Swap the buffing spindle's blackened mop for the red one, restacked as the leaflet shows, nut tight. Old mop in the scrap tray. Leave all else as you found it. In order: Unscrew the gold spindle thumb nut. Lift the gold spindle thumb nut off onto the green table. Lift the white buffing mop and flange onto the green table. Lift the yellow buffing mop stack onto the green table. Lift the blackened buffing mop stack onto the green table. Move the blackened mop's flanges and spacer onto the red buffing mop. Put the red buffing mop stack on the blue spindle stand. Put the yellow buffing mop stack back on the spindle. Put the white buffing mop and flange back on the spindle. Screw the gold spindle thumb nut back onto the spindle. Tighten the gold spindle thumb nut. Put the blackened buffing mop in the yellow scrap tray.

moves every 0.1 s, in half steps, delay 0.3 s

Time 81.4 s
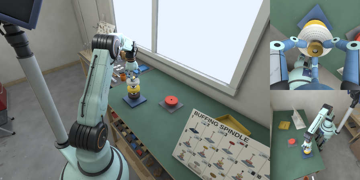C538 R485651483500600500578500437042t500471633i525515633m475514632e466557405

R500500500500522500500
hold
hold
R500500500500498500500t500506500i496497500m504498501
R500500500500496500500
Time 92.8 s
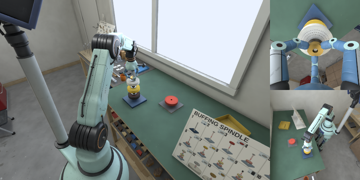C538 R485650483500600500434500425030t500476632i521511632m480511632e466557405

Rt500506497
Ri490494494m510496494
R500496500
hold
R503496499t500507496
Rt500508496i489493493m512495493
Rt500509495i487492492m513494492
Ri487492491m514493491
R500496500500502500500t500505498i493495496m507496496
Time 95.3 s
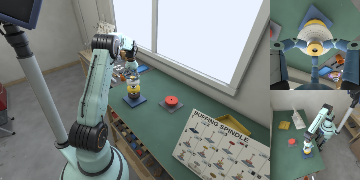C538 R486650483500600500441500581041t500471632i525514632m476514633e466557405

R500500500500608500500
R500500500500610500500
R500500500500608500500
R500500500500608500500
R500500500500610500500
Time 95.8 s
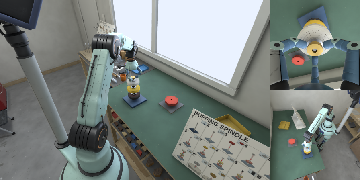C538 R486650483500600500538500592041t500471632i525515632m476514633e466557405

R500500500500610500500
R500500500500608500500
R500500500500608500500
R500500500500610500500
R500500500500608500500
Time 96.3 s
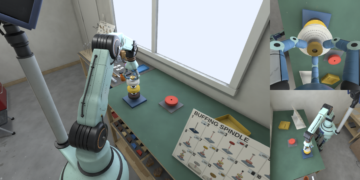C538 R486650483500600500599500515041t500471632i525515632m476514633e466557405

R500500500498608499500
R500500500498608499500
R500500500501610498500
R500500500501584498500
R500500500500540500500
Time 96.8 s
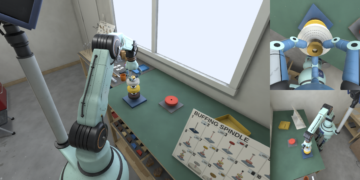C538 R486650483500600500564500423041t500471632i525515632m476514633e466557405

R500500500
hold
hold
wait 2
R497502501
hold
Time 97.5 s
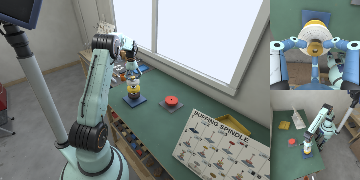C538 R486650483500600500521500402041t500471632i525515632m476514633e466557404

R500500500
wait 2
R500500500500498500500t500506500i496498500m504497500
R500500500500496500500
R500500500500496500500i496498500m505498500
R500500500500496500500t500503500i496498500m500500499
R500500500500496500500t500500499i497498498m504498497
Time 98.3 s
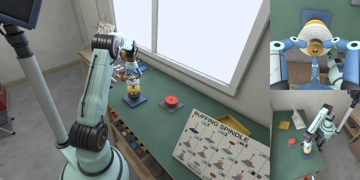C538 R485650483500600500521500402039t500472632i524514632m476514633e466557404

R500500500500488500500t500505496i490494494m511494493
R500500500500452500500t500507495i488493492m514492492
R500498500500412500500i489493493m513493493
R500496500500394500500t500507496i489493493m514494493
R499494502500392500500t500509495i487492491m515493491
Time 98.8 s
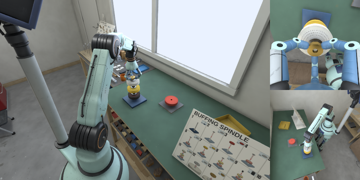C538 R485650483500600500527500404032t500476632i521512632m478512632e466557404

R501494503500392500500t500510495i485491490m517492490
R501494503500390500500t500511494i485490489m518492489
R499494502502392501500t500510494m518492489
R499494502502392501500i486490490
R501494503500392500500m517493490
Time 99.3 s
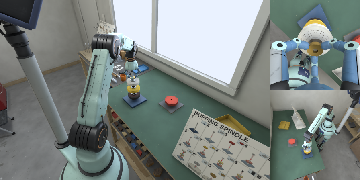C538 R485650483500600500593500464031t500477631i520512632m479511632e466557404

R501494503501392498500
R499494502501390498500t500509495i487491491m516494491
R499494502500392500500
R499494502500392500500m515494491
R499494502502390501500i488491491
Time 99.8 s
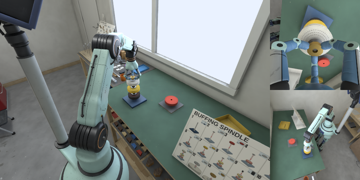C538 R486650483500600500579500561031t500477632i520512632m479510632e466557404

R499494502502390501500
R499494502500390500500t500508495m515494492
R497494501500390500500
R497494501502392501500
R497494501502392501500
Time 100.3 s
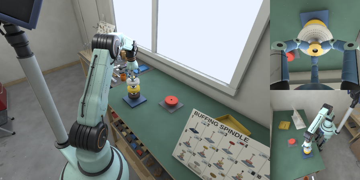C538 R486650483500600500490500599031t500477632i520512632m479511632e466557404

R498494499500390500500
R498494499500392500500
R498494499500392500500
R500496500500392500500i487493492m513495493
R500500500500392500500
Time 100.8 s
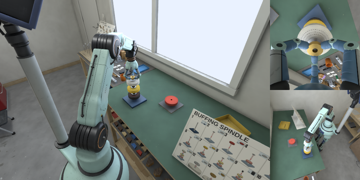C538 R486650483500600500409500542031t500476632i521511632m480511632e466557404

R500500500500392500500
R501500498500400500500
R501500498500438500500
R500500500500478500500
Rt500508496i489495494m510495494
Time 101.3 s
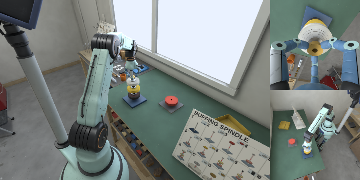C538 R485649483500600500417500445031t500476632i521510632m480511632e465557404

Rt500506497i491496495m508496496
R500498500
R500492500
R502484501t500506496m509496495
R507472500
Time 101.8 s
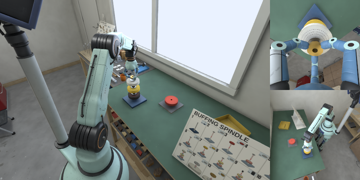C538 R485649483500600500436500424031t500476632i521511632m480511632e466557404

R519464501500502500500
R545474504500508500500
R572494508499512502500t500507496i489494493m510495494
R589516512499516502500t500508495i487493492m512494492
R593534513500518500500t500510494i486493491m513493491
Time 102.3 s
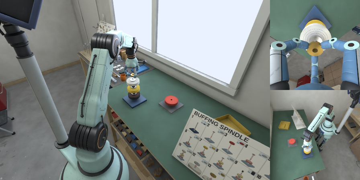C538 R487644483500600500435500424031t500476632i521511632m480511632e466556403

R585550510501518498500i485492491m514493491
R579562508501520498500
R569576509501522498500t500511494
R558586508501520498500
R544590506501520498500
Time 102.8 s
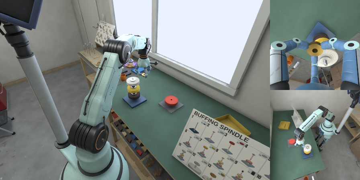C538 R509649486499600500425499434030t500476632i521511631m480510632e477566409

R537594503501520498500
R528598502501520498500
R521598502501518498500
R513598502500516500500
R509590501500514500500
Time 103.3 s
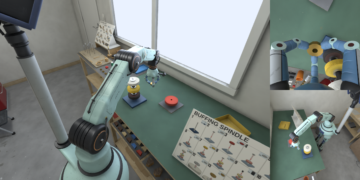C538 R524673488500600500413499450030t500476632i521511631m480510632e487583415

R504576501501510498500t500510494i486492492m513493493
R500560500501506498500
R498540499
R500524500
R500512500
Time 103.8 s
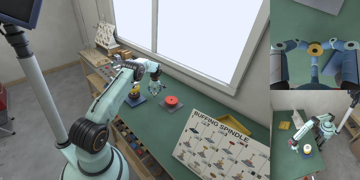C538 R528698489500600500407500463030t500476632i521511631m480510632e491598420

R500504500
hold
hold
R500502500500502500500t500505497i493496496m507497496
R500502500500504500500t500500501i499500500m501500500
